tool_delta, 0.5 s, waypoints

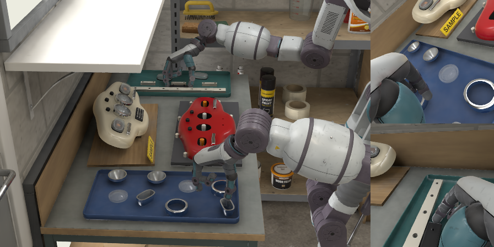R -36 901 1997, -4 81 -58, -100 -1 5, 48, tips 22 9 153, 21 101 155, 9 54 84. L 68 857 1205, 1 100 0, 88 -1 -48, 41, tips 22 -16 153, 21 -100 155, 8 -54 93. Base. Camera 925, 0 48 88, 100 1 0

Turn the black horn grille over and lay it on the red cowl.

R512500484500500500485t501512500i501490500m500501495 L500500500500500500501t500500500i500500500m500500500 B500500500
